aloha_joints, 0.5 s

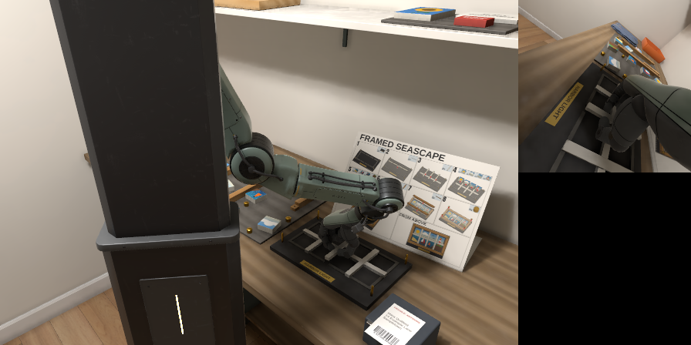R joints 94 19 59 25 -103 -131, 118 -398 29, -4 2 -100, 79 61 -2, 2, tips 22 40 129, 25 69 130, 8 54 76, -14 52 68. Torso joints 826. Base. Camera -776 -137 782, 88 -5 -47, -7 -100 -3
[1.649, 0.331, 1.029, 0.442, -1.805, -2.284, 0.02, 0.022, 0.040, 0.129, 0.025, 0.069, 0.130, 0.008, 0.054, 0.076, -0.014, 0.052, 0.068, 0.826, 0.000, 0.000, 0.000]

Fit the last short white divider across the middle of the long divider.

[1.616, 0.323, 1.037, 0.382, -1.772, -2.234, 0.00, 0.023, 0.045, 0.127, 0.026, 0.063, 0.127, 0.008, 0.054, 0.076, -0.014, 0.052, 0.068, 0.826, 0.000, 0.000, 0.000]
